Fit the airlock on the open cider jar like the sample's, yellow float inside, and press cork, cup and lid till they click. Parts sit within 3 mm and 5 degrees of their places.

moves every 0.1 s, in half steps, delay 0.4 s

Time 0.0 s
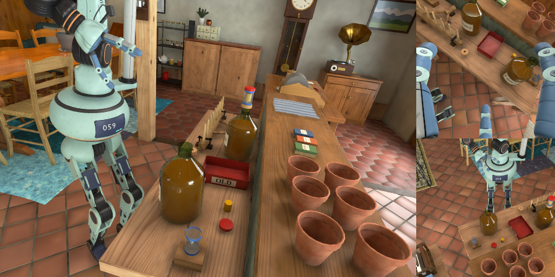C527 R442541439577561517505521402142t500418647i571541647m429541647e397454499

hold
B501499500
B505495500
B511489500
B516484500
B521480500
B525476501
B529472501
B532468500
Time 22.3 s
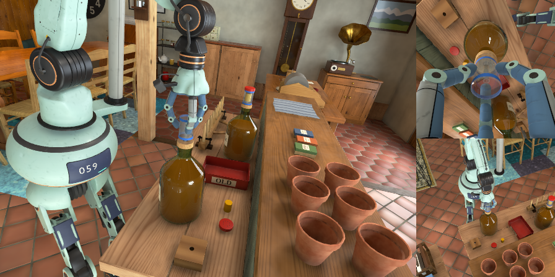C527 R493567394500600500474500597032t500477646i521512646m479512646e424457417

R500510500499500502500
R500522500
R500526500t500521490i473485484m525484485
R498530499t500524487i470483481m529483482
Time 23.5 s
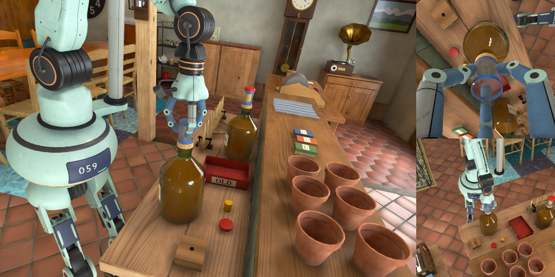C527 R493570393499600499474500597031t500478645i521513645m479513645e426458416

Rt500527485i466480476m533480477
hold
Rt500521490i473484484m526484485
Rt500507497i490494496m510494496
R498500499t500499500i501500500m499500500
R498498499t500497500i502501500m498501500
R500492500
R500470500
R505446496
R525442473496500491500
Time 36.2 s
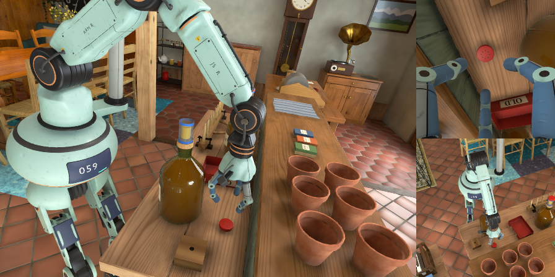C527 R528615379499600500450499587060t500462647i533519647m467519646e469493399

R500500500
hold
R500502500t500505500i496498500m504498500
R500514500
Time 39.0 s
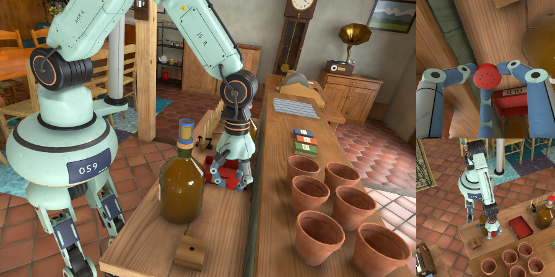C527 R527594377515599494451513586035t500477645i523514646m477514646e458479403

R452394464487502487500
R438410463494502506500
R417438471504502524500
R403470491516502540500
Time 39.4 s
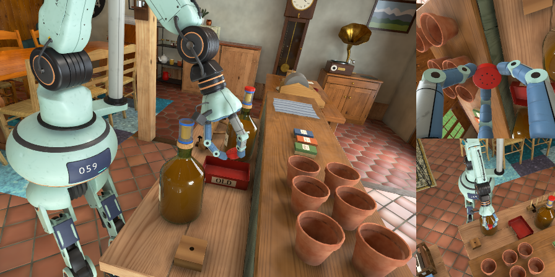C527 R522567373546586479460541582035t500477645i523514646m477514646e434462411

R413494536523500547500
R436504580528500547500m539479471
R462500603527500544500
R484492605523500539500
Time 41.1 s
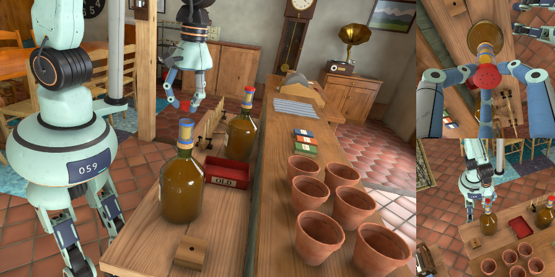C527 R493552394500600500450500587035t500477645i523514646m477514646e418456419

R500518500
R500512500
R500508500
hold
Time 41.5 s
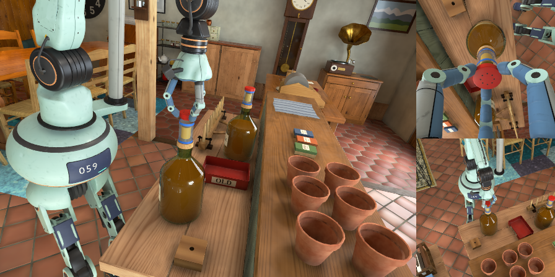C527 R493558393499600500450500587035t500477645i523514646m477514646e421456418

R500502500
hold
R500504500
R500510500t500528484i460480471
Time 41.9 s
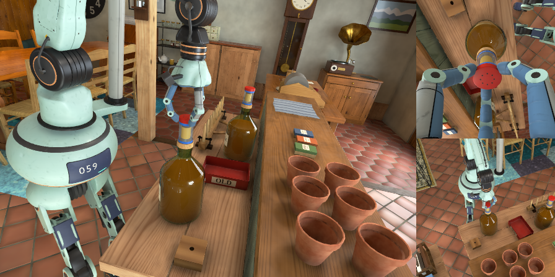C527 R493561393500600500450500587035t500477645i523514646m477514645e422457418

R503518499
R503524499i461480472
R500528500t500529483i462477472m537477473
R500528500
R501526498502500501500
R503516499
R503504499
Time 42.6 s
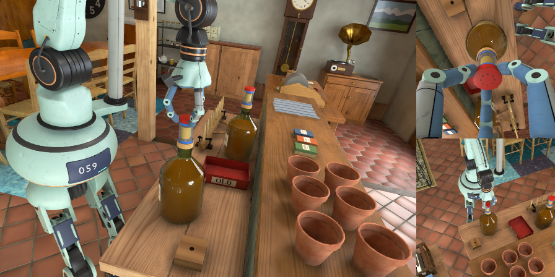C527 R493562393500600500450500587035t500478645i523514645m478515645e423457417

R503500499
R503498499
R501496498
hold
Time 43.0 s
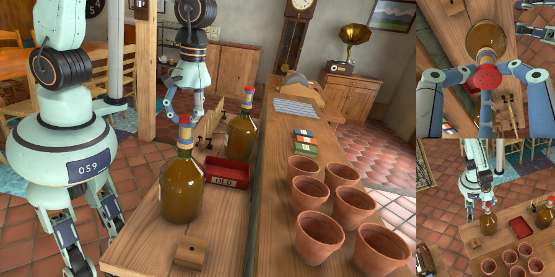C527 R493562393500600501450499587035t500477645i523514645m477514645e423457417

R503498499
hold
Rt500523489i469482482m530482482
Rt500508497i489493496m511493496
R503500499t500499500i501500500m499500500
R501500498t500497500i502501500m498501500
R501494498t500495500i503502500m496502500
R500474500t500480500i514508500m485508500
R499450502498500496500t500478501i521512500m480510500
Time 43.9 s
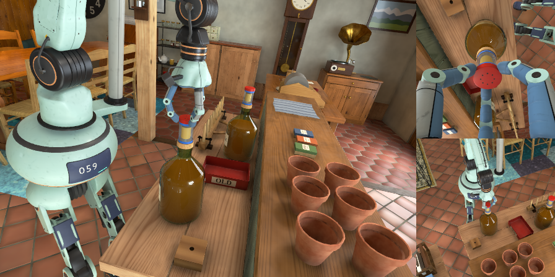C527 R493561393499600501450499587037t500476645i524514646m477515646e422457417

R491440504494500487500i515508500m485507500
R481440508490500478500i507504500m493503500
R478448510489500472500
R478458510488500469500i499499500
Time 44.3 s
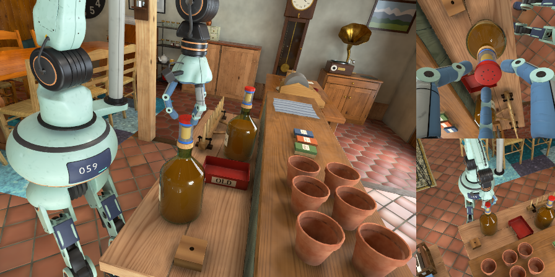C527 R493557393500600500450500587057t500464646i532519646m468519646e421456418

R475462511486500468500t500499500
R469464512486500468500
R467468513488500469500
R467472513488500469500
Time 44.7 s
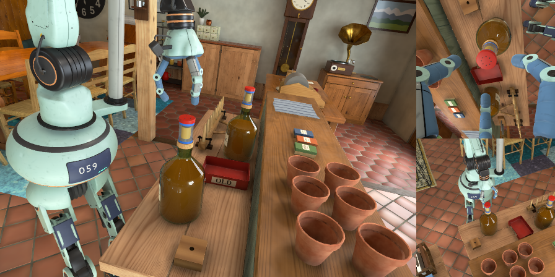C527 R490545395518598493451515586082t500452646i543525646m458524646e405453424

R468474514490500478500
R472476511495500485500
R484486507498500492500
R495496501
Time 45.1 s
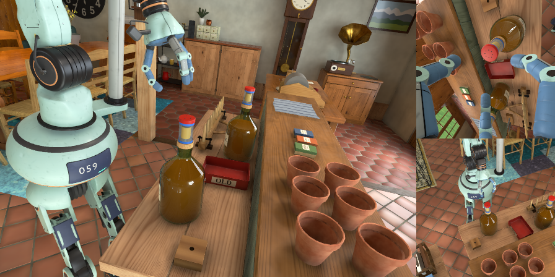C527 R484538397540590484457534584082t500451646i543524646m458524646e383454431

hold
hold
hold
hold
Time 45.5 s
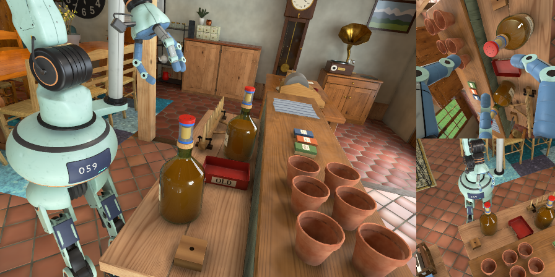C527 R479534399550585480461542582082t500451646i543524646m458524646e369458435

hold
hold
hold
hold
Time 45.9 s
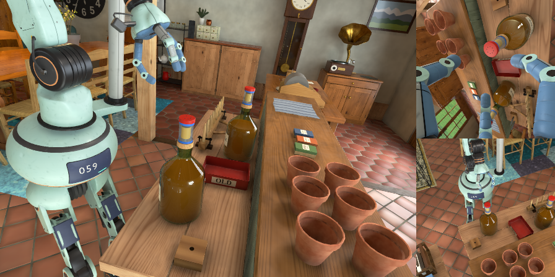C527 R480534399549585480461542582082t500451646i543524646m458524646e369458435

hold
hold
hold
hold
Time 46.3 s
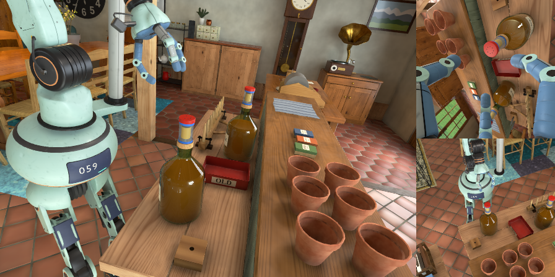C527 R480534399549585480461542582082t500451646i543524646m458524646e369458435

hold
hold
hold
hold
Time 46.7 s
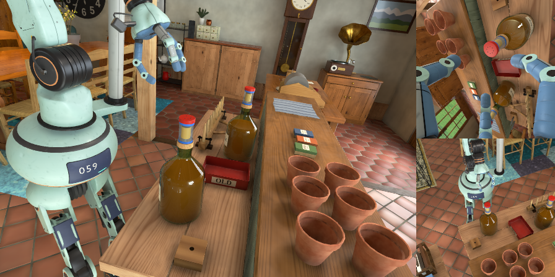C527 R480534399549585480461542582082t500451646i543524646m458524646e369458435

done
